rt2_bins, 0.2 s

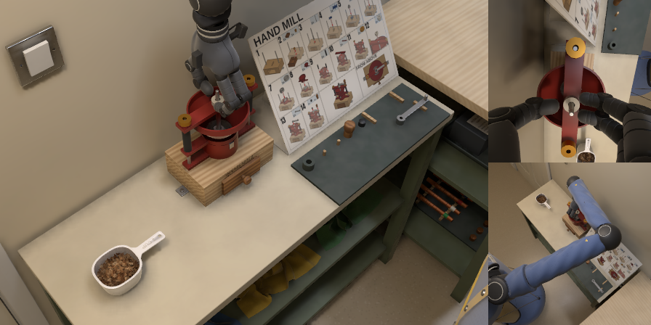R 771 -195 215, 0 -1 -100, -97 26 0, 29, tips 0 -28 158, 15 24 160, -15 24 159. Base. Camera 243 515 1095, 34 -53 -78, -84 -55 0

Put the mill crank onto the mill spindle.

0 127 128 136 128 128 128 199 128 128 128 128 128 128 128 127 128 128 128 128
